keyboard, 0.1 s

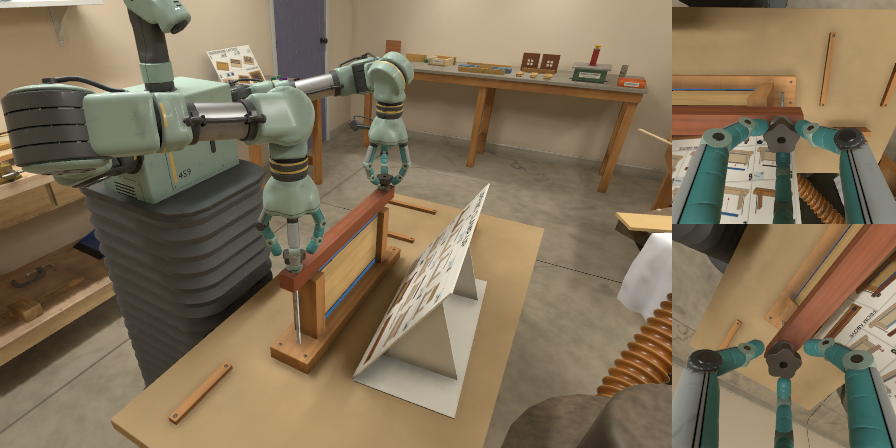R -73 407 602, 0 100 0, 92 0 -39, 52, tips 0 -34 146, 29 17 146, -29 17 146. L 121 407 936, 1 100 0, -1 0 100, 34, tips 0 23 147, 23 -15 147, -21 -13 147. Base. Camera 651, 0 50 87, 100 0 0

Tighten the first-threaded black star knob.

L> x15
